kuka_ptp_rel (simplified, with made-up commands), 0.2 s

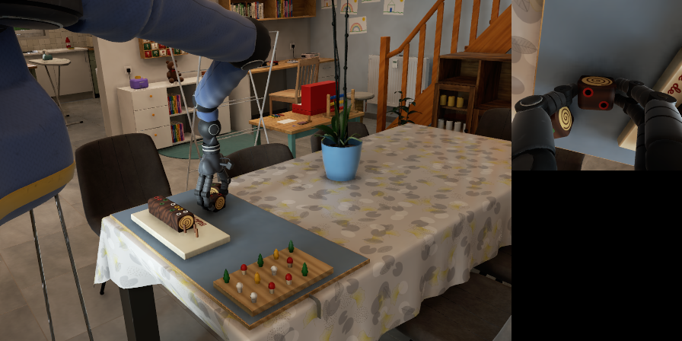R joints 78 10 -112 58 -62 2 -27, 899 -40 45, 1 0 -100, -98 21 -1, 60, tips 0 -42 177, 15 40 178, -15 40 178. Torso joints 893. Camera -398 -737 670, 87 36 -34, 37 -93 -4

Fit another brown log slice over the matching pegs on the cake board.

GRIP(54.3)
SET_thumb({thumb_x 0.0, thumb_y -2.4, thumb_z -0.9})
SET_index({index_x 0.0, index_y -2.8, index_z 0.0})
SET_middle({middle_x 0.0, middle_y -2.8, middle_z 0.0})
